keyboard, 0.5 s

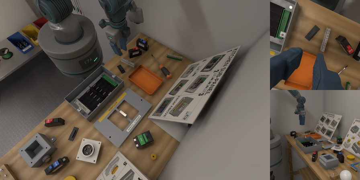R -61 523 492, 4 100 6, 55 -8 83, 24. Base. Camera 713, 0 89 45, 100 1 0

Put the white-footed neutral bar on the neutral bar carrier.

> d17 f74 w54 i1 q3 l1
